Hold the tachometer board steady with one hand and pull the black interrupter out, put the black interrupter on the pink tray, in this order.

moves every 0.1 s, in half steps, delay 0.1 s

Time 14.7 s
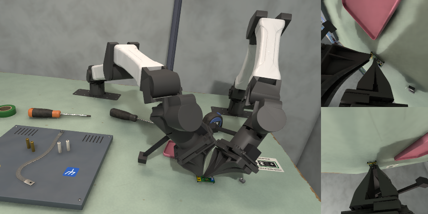C525 R535593359573568496501504600013 L536602359447576462580560508000

R499372460475504481500
R493388465479504483500
R489408476486504486500
R492420483488502489500
R496428488
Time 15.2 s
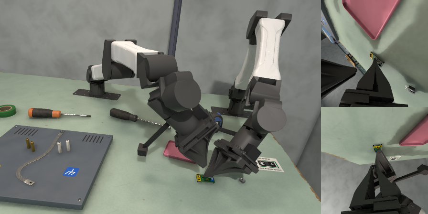C525 R535584355577564490504512599013 L536602359447576462580560508000

hold
hold
R492450506497504492500 L545600576537496473500
R479462519499510496500 L530568548525498483500
R462468545503524498500 L515530522511498491500
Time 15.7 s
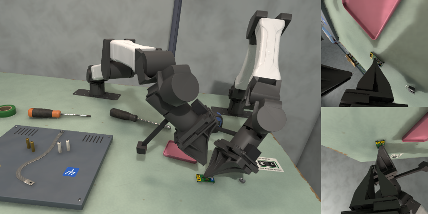C525 R534583355576564489504511599013 L536602359447576461580560508000

R451462564501538494500 L500494500500500500500
R456464573495550494500 L490466485489502506500
R466480583495560494500 L486442476483502511500
R483498585496566495500 L493432485
R504514589498566494500 L506422498486502508510
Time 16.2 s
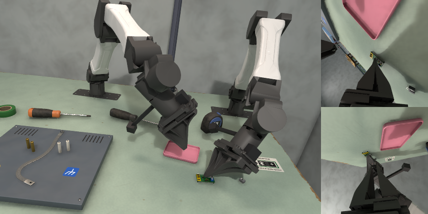C525 R524584373571567480523504597013 L536601358446574461579561507000

R521524581498562494500 L525406521488502507508
R527528566497554492500 L544400546494502505513
R524520537494544489500 L565406576500502503500
R519512511493534491500 L577422597507504499518
R509522495495524494500 L571440602
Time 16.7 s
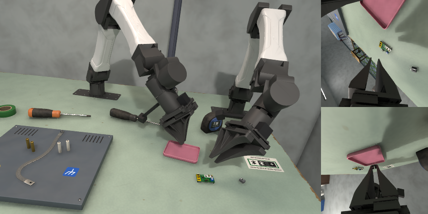C525 R527593388564570467545501589013 L542585361444569454577564503028

R504534489499516498500 L559454594513506500512
R500538490501512502500 L540468576
R496548495504508505500 L523482558
R493554501508506507500 L512492544508506501500
R491556505
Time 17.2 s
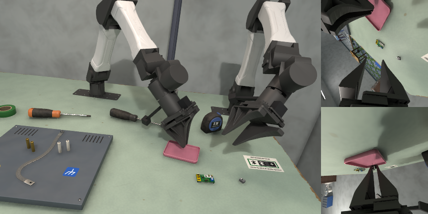C525 R528596387563569463550502587013 L550579370445572457578563505040

R491546505508504507500
R489548506
hold
hold
R487548510
hold
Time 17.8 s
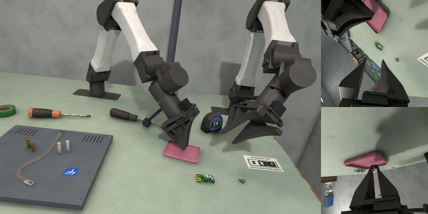C525 R529596386563568462550502587013 L550580372445572459578562505040

hold
R486552511
hold
R487534510508502507500
R491516507504502505529
R491512507
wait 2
R491510507502502503500
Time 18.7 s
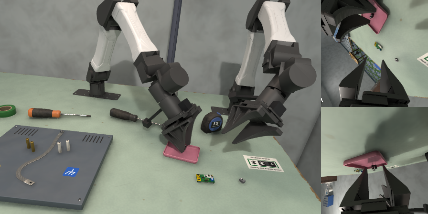C525 R529596386563567462550502587042 L550580372445572459578562505040

R494488505500502500500
R494462502495502497500
R489440506
R480418511498500497500
R457392526
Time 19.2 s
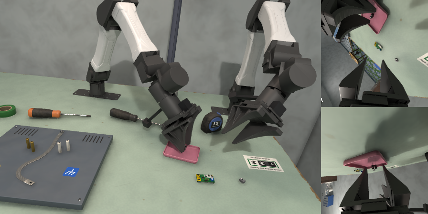C525 R529594386564567461550503587042 L550580372445572459578562505040

R433380541500498500509
R417388550
R408408555
R420446553
R440484547
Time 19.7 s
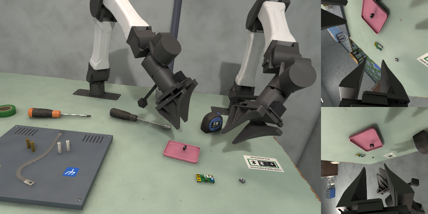C525 R521573389566562458551505586051 L550580372445572459578562505040

hold
hold
hold
R487506516
hold
